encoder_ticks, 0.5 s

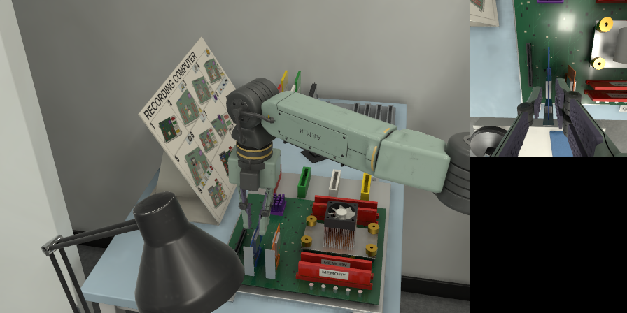R joints -70 101 88 95 80 91 64, 725 197 118, 2 1 -100, -100 0 -2, 19. Torso joints 618. Base. Camera 509 1024 809, 24 -81 -54, -97 -25 -5
1255,3199,3045,3129,2955,3080,2777,19,618,0,0,2048

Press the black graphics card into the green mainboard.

1326,3213,3025,3193,2934,3084,2639,28,618,0,0,2048
